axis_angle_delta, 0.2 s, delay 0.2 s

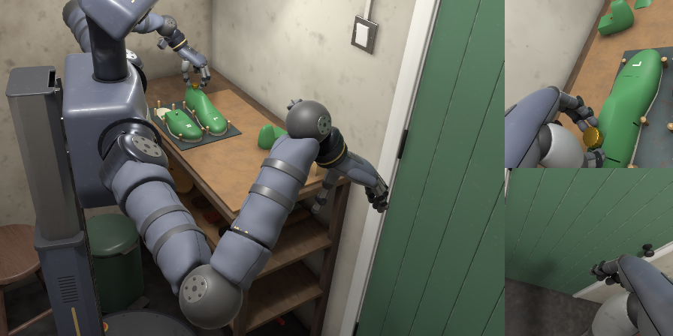R 448 -377 321, 0 0 -100, 100 0 0, 96, tips 15 -12 123, 21 106 124, 4 106 125, -13 107 122, -28 104 102. L 337 604 114, -1 0 -100, -90 44 1, 29, tips 15 -25 124, 24 -69 126, 7 -69 125, -10 -41 63, -22 -39 58. Base. Camera 42 -1061 925, 25 78 -57, 96 -27 5

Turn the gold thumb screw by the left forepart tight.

right position: 0.0 0.0 0.0
left position: 0.0 -0.1 0.0; rotation: 0.00 -0.02 1.00 30.1; gripper: 2.9; thumb: 0.0 0.0 0.0; index: 0.0 0.1 0.0; middle: 0.0 0.0 0.0; ring: 0.0 0.0 0.3; little: 0.1 0.0 0.1
